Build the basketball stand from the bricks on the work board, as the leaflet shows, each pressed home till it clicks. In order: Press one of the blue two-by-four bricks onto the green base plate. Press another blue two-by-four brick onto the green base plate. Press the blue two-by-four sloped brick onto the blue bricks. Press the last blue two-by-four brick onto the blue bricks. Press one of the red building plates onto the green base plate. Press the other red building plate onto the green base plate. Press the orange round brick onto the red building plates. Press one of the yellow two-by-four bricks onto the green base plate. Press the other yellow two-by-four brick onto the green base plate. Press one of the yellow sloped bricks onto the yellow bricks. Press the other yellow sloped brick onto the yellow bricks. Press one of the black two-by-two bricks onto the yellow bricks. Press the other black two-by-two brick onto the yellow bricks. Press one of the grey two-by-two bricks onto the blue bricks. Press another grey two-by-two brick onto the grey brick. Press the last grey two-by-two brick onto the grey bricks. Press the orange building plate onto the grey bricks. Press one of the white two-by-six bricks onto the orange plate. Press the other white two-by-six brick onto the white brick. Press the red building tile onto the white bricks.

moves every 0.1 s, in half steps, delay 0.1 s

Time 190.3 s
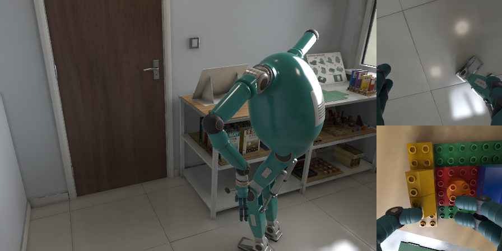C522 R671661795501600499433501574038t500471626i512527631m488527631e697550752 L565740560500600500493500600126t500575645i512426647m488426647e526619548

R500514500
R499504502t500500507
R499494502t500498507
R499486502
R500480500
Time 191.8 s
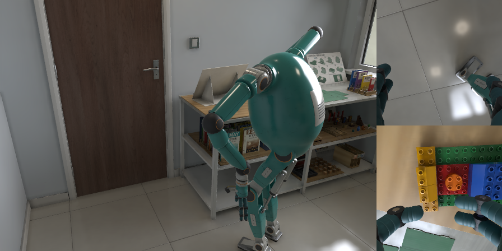C522 R672650795499600501433499574038t500472629i512527631m488527631e700544745 L565740560500600500493500600126t500575645i512426647m488426647e526619548

hold
Rt500495506i500506506m500506505
Rt500483514i500520515m500520514
Rt500464516i500536516m500536516
Rt500465510i500538509m500539509
Rt500472502
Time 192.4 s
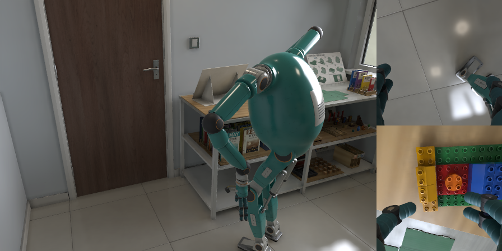C522 R672650795499600501433499574078t500453644i512548645m488548645e700544746 L565740560500600500493500600126t500575645i512426647m488426647e526619548

Ri500512499m500512499
hold
hold
R485500492500498500500t500504500i500496500m500496500
R470500484500494500500t500512500i500488500m500488500
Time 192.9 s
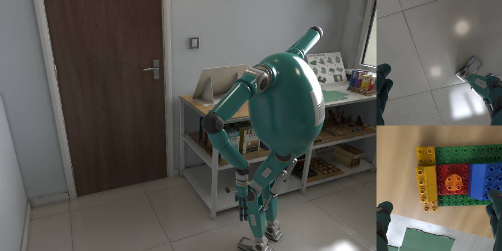C522 R671650795499600501433499574126t500425646i512574647m488574647e700544746 L565740560500600500493500600126t500575645i512426647m488426647e526619548

R452498473500488500500
R434498461500484500500t500509499i500490499m500490499
R421498453500482500500t500506499i500490499m500490499e495508512
R414496449500482500500t500506500i500489500m500489500e493514519
R409496448500480500500t500506500i500488500m500488500
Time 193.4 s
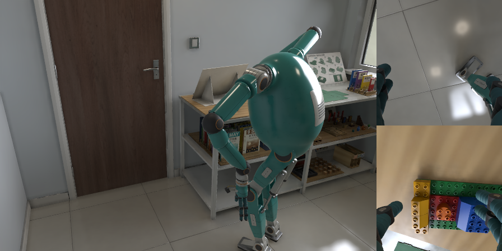C522 R654649785500600501424499564099t500440646i512556647m488556646e699545747 L564740560500600500493500600126t500575645i512426647m488426647e526619548

R409498448500480500500t500507500i500488500m500488500
R409498448498480501500t500507500i500488500m500488500
R409496448498480501500t500508500i500488500m500488500
R411496447500480500500t500508500i500488500m500488500
R410496446501480502500t500509500i500495500m500495500
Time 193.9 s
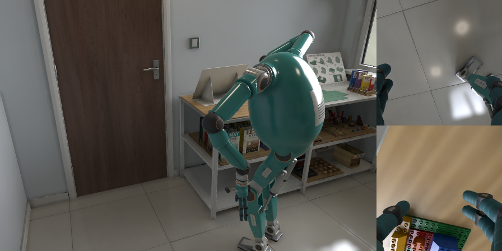C522 R629648771500600500413500549070t500451646i512538647m488538647e693551757 L565740560500600500493500600126t500575645i512426647m488426647e526619548

R409496448499480502500t500509500i500495500m500495500
R409498448498480501500t500509500i500496500m500496500
R409498446500480500500t500503500i500499500m500499500
R409498446500478500500t500507499i500492499m500493499
R411500447500478500500t500504500i500499500m500499500e398552537
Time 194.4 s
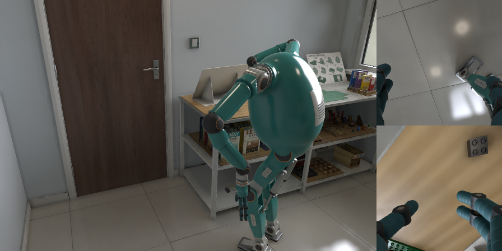C522 R605647756500600500405500531053t500462646i512532647m488532647e676567772 L565740560500600500493500600126t500575645i512426647m488426647e526619548

R414504449500480500500t500505500
R421514453500482500500t500508499i500496499m500496499
R438522462501486502500t500502500i500501500m500501500
R466530479499492502500
R488532493
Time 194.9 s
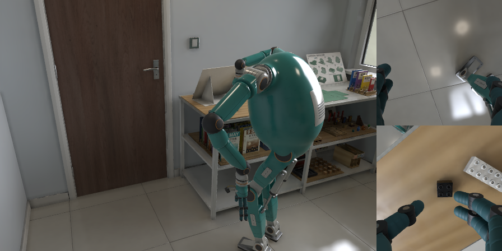C522 R584651745500600500401500515042t500470645i512529646m488529646e650580779 L564740560500600500493500600126t500575645i512426647m488426647e526619548

R499522498500498500500
hold
hold
hold
R498518507500504500500
R493538512500506500500
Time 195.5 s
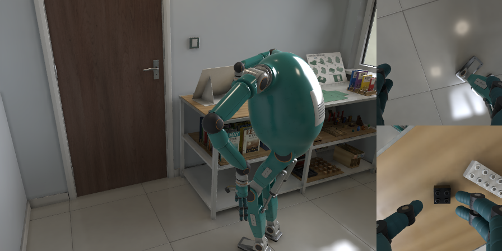C522 R584655744500600500401500513045t500468646i512530647m488531646e648584779 L565740560500600500493500600126t500575645i512426647m488426647e526619548

R494544508
R497540503
R500530500
R500522500
hold
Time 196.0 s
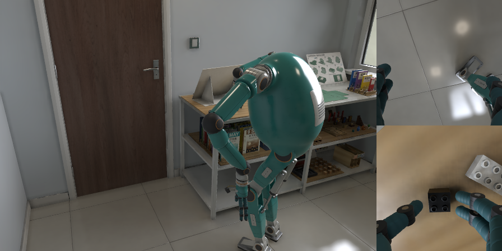C522 R583665746501600500401500516045t500468646i512530647m488531646e647589778 L565740560500600500493500600126t500575645i512426647m488426647e526619548

R500504500
R500500500
R500500500500502500500
hold
hold
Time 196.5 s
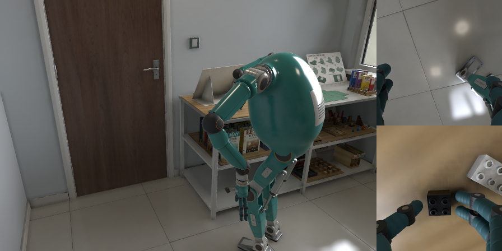C522 R583666746500600500401500517045t500468646i512530647m488531646e647590778 L565740560500600500493500600126t500575645i512426647m488426647e526619548

R500498500t500504500i500496500m500496500
R498498501t500505500i500495500m500495500
Rt500505500i500495500m500495500
Rt500505500i500495500m500495500
Rt500505500i500495500m500495500
Rt500505500i500495500m500495500
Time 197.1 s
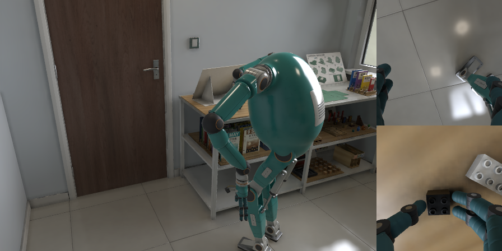C522 R582666746500600500401500517034t500474646i512525647m488525646e647590778 L565740560500600500493500600126t500575645i512426647m488426647e526619548

Rt500502500i500495500m500495500
R500498500t500506498i500496499m500496499
R500488500t500517493i500488496m500488496
R502474501t500527487i500480492m500481492
R515460508500504500500t500529486i500478491m500478491
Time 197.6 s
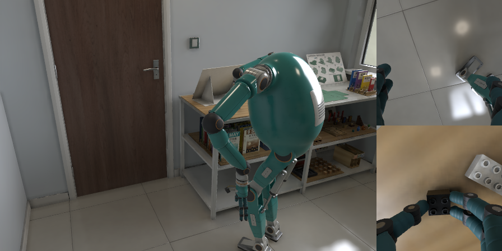C522 R582664746500600500401500517026t500478645i512521647m488521646e647589778 L565740560500600500493500600126t500575645i512426647m488426647e526619548

R532454517500508500500i500477491m500478491
R560462534500512500500
R587476547500516500500
R600484554500520500500
R602488555500520500500
